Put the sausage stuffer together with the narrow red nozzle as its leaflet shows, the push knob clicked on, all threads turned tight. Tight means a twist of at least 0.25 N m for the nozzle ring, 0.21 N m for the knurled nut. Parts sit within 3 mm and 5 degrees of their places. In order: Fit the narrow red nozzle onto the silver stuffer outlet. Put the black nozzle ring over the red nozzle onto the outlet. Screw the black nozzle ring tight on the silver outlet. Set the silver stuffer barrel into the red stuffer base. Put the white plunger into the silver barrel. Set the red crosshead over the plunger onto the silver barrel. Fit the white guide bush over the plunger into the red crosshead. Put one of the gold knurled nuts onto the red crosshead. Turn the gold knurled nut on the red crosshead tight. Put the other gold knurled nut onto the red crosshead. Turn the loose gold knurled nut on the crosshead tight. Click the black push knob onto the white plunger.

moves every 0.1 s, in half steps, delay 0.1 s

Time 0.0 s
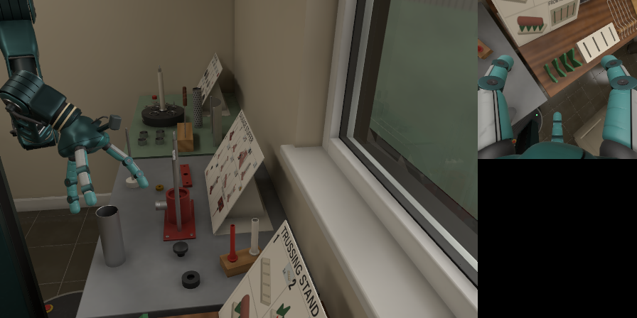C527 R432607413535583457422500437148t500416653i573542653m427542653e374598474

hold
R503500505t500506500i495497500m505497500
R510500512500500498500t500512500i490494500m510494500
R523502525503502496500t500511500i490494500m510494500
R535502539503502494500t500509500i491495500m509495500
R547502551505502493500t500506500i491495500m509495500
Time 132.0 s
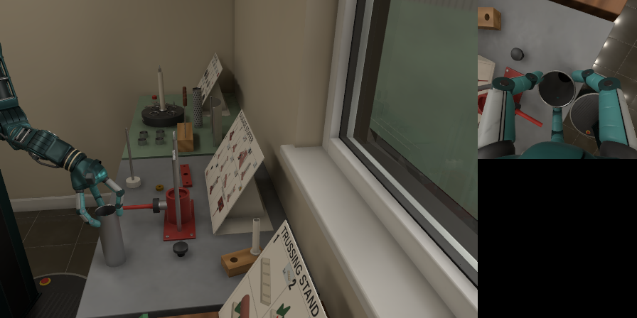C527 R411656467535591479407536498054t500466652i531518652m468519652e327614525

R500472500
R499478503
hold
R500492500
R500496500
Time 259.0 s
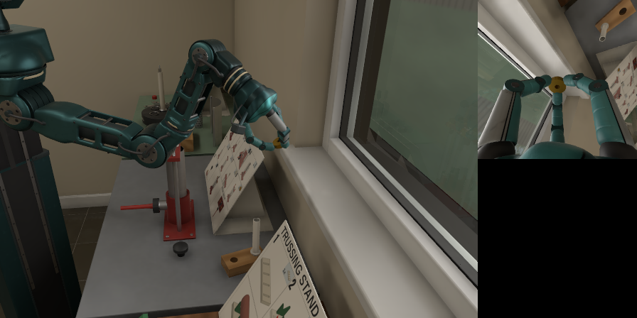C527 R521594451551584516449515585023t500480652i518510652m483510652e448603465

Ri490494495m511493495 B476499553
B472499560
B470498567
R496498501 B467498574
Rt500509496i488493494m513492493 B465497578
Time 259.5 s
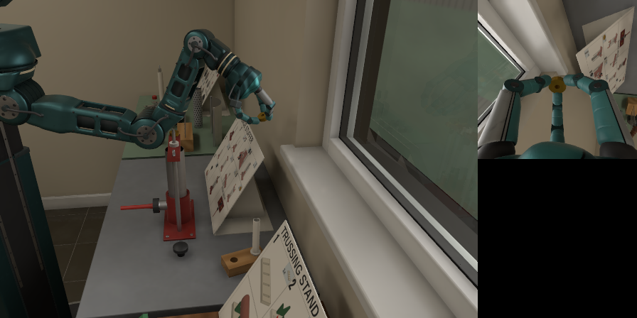C527 R513593497547584527431515571024t500480652i518510652m482510652e440603491

R498498501m512493494 B463497581
R498498501t500508497i490494495m511493494 B463497584
B462497584
B462497585
R499498498t500509496i489493494m511493494 B462497584
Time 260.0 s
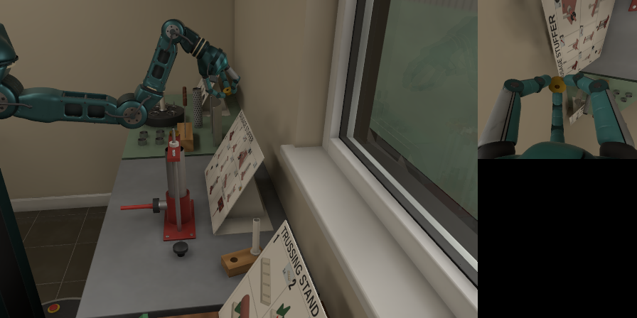C527 R491594549538584538415516550024t500479652i518510652m483510652e420603525

Rt500510495i487492493m513492493 B463497582
Rt500512495i485491492m515491492 B464497578
Rt500511496i486492493m514491493 B466497574
Rt500508497i490494495m511493495 B469498569
Rm511493495 B472498561
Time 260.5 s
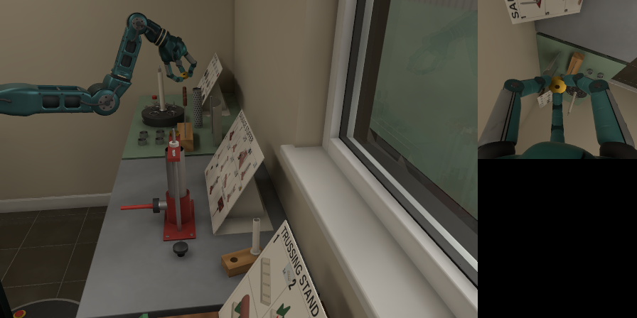C527 R451593595525584547404516523024t500480652i518510652m483510652e390603552

R504500496t500509496i488493494m512492494 B475498555
Rt500511495i486492493m514491492 B478499547
Rt500512494i485491492m516490491 B483499538
R503500496t500511495i486492493m514491492 B487499529
Rt500508497i490493495m511493495 B491499521
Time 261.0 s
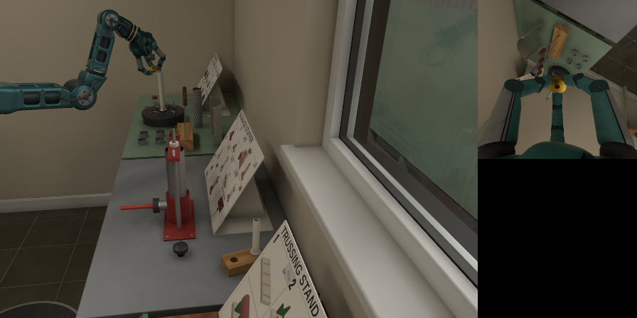C527 R420593617516584551401516505023t500480652i518510652m483510652e368603564

Rm511493495 B495499510
R504502499m511493495
hold
hold
hold
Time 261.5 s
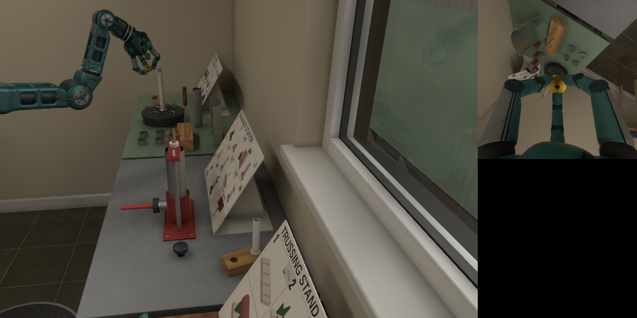C527 R414594620514584552401516502024t500480652i518510652m482510652e363603566

hold
R498498500
hold
hold
R500500490498502498500 B500500500
